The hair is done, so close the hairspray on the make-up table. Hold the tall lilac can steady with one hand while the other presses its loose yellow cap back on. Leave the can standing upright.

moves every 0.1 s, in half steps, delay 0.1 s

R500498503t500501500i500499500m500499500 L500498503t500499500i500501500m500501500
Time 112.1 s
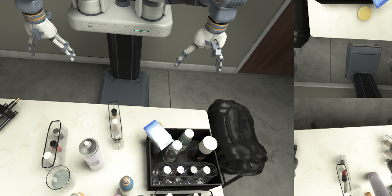C555 R424623384500600499600500497126t500425646i512574647m488574647e426572408 L557609366499600501400499502126t500575645i512426647m488426647e551558389

R501500499497500500500t500509500i500491500m500491500 L499504501497508500500t500491500i500509500m500509500
R507504493494498497500t500512500i500488500m500488500 L499514501496520499500t500488500i500512500m500512500
R514512483487496496500t500511500i500489500m500489500 L496530501493540499500t500489500i500511500m500511500
R521522473480494495500t500508499i500491499m500491499 L493548502489562497500t500492500i500511500m500511500
R526530461473494493500t500506500i500496500m500496500 L489560503484580496500t500493500i500504500m500504500
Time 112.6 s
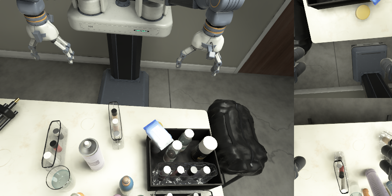C555 R426625382502600493600498499106t500437646i512561647m488561647e427573408 L556614366500600497402500522107t500563646i512439647m488439647e551561390

R532538453469492492500t500501500i500501500m500501500 L489568503482590493500i500504500m500504500
R536542449464490491500t500502501i500495500m500495500 L489568503480592489500t500503500i500502500m500502500
R539544446463490492500t500499500i500498500m500498500 L489570506481592485500t500495502i500509501m500509501
R539544446460490492500t500504500i500496500m500496500 L487568507481592482500t500498500i500502500m500502500
R539544446460492492500t500514501i500490501m500490501 L486568506483594480500t500492500i500505500m500505500
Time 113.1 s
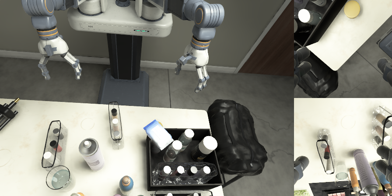C555 R435635368510594467599493508097t500441646i512556647m488556647e430584412 L553632366500598481448516584094t500558647i512447647m488447647e548577400

R539544446460492492500t500501500i500501500m500501500 L485568507481592476500t500486499i500510500m500510500
R539544446460492495500t500497499 L483568506481590473500t500500499i500500499m500500499
R539544446460492495500 L479568505481590471500t500505499i500495499m500495499
R539546446460492495500 L476570502481590468500
R539546443460492495500 L472574498481588465500i500495500m500495500
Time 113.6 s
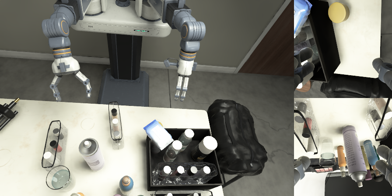C555 R445647353518577439598492518096t500443646i512556647m488556647e434601415 L549650367499594465528533590089t500554646i512448647m488448647e544594411

R540546444459492496500 L467576496481586462500
R540546444459494496500 L465580493481586459500
R537546444460494498500 L462582491481584456500
R535542450463494498500 L459582488481580456500
R529536456469496498500 L459580485484574456500
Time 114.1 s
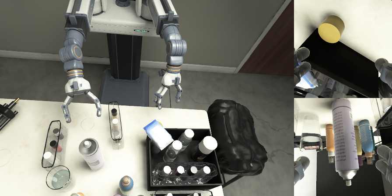C555 R456658337525552418596497527097t500442645i512556647m488556647e439622413 L540671364499587451590522537094t500556646i512445647m488445647e537614419

R521528467476498499500 L463568486485560463500
R515518479483500500500 L474548489490542473500
R508508489490500499500 L486524495493524485500
hold
R500498500 L497500503
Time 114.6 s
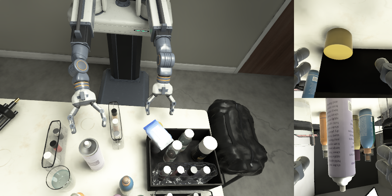C555 R460664330526538411596500528097t500442645i512556647m488556647e442635409 L534684361498582443600500497094t500556646i512445647m488445647e532628421

hold
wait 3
R500494503 L501494501
hold
hold
hold
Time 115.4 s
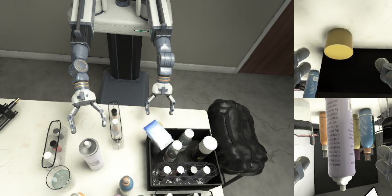C555 R460663330526538411596500528097t500442645i512556647m488556647e442635409 L534684361498582443600500497094t500556646i512445647m488445647e532628421

R501500487t500503500 L496508493t500499500i500502500m500502500
R504502470t500507500i500497500m500497500 L493520482t500497500i500504500m500504500
R508506449t500504500 L490536468t500494500i500502500m500502500
R513508435t500503500i500498500m500498500 L489546459t500497500i500503500m500503500
R516512429t500509501i500493501m500493501 L491552458t500498500i500503500m500503500
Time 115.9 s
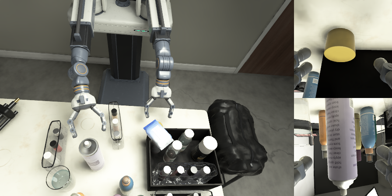C555 R461664325526538411596500528090t500447645i512555647m488555647e443636404 L532688358498582443600500497089t500553645i512447647m488447647e531632417

R516512435t500501500i500496500m500496500 L494550460t500493500i500508500m500508500
R513510452t500501500i500496500m500496500 L497540472t500498500i500505500m500505500
R509504467t500499499i500497499m500497499 L498526482t500498500i500505500m500505500
R505500486t500501500i500496500m500496500 L500510492t500499500i500505500m500505500
Rt500502500i500496500m500496500 Li500505500m500505500
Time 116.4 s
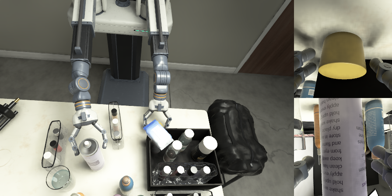C555 R464667310526538411596500528082t500450646i512549647m488549647e446639389 L531700349498582443600500497078t500548646i512453647m488453647e530642408

Rt500503500i500495500m500495500 Lt500497500i500505500m500505500
Rt500504500 Lt500497500i500505500m500505500
R499498501i500495500m500495500 Lt500496500i500505500m500505500
Rt500503500i500495500m500495500 Lt500495500i500505500m500505500
Rt500503500i500495500m500495500 Lt500495500i500505500m500505500
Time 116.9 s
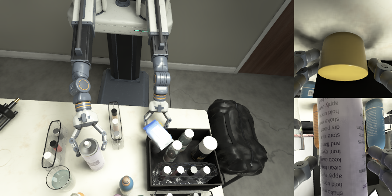C555 R465667309526538411596500528072t500454646i512543647m488543647e446639388 L531700348498582443600500497067t500545646i512460647m488461647e530642407

Rt500504500i500495500m500495500 Lt500495500i500505500m500505500
Rt500505500i500495500m500495500 Lt500496500i500503500m500503500
Rt500505500i500495500m500501500 Lt500488499i500508499m500508499
Rt500501500i500500499m500501500 L499498501t500481497i500513498m500513498
Rt500507499i500494499m500493499 Lt500479496i500515497m500515497
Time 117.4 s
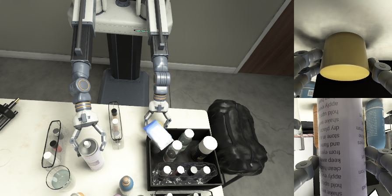C555 R465667309526538411596500528062t500459646i512537647m488539647e446639388 L531700348498582443600500497061t500541646i512463647m488464647e530642407

Rt500515498i500487498m500487498 Lt500479496i500518497m500517497
Rt500521496i500482497m500483497 Lt500479496m500518497
Rt500520496i500484497 L499490507i500517497m500517497
Rt500521496i500482497m500483497 L499478513
L492458523
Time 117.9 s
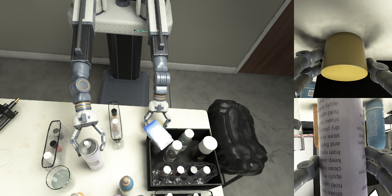C555 R465667309526538411596500528059t500461645i512537646m488538646e446639388 L531700349498582443600500497055t500539645i512466647m488466646e530642408

L482434533
L468416539
L458404535
L448400528
L441402521
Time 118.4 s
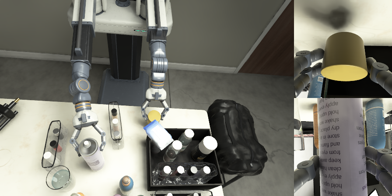C555 R465667309526538411596500528059t500461645i512536646m488537646e446639388 L525683356498582443600500497055t500538645i512466647m488467646e525628416

L432404512
L429406504
L426408498
L425410491
L422414483
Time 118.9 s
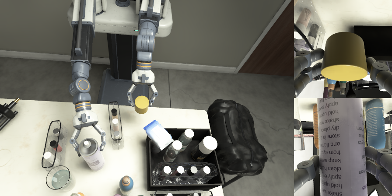C555 R465667309526538411596500528059t500461645i512536646m488537646e446639388 L508659358499582443600500498055t500538645i512466647m488467646e512609418

L420418473
L419424463
L420430453
L423438442
L425446430
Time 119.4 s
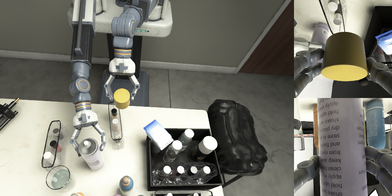C555 R465667309526538411596499528059t500461645i512536646m488537646e446639388 L488640350499582443600500497055t500538645i512466647m488467646e496593409

L429458421
L436472411
L443484403
L453496399
L466504406
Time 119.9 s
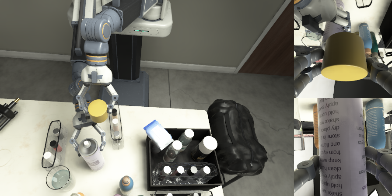C555 R465667309526538411596499528059t500461645i512536646m488537646e446639388 L471631328499582443600500497055t500538645i512466647m488467646e480585387

L476510421
L486508442
L492506465
L497502483
hold
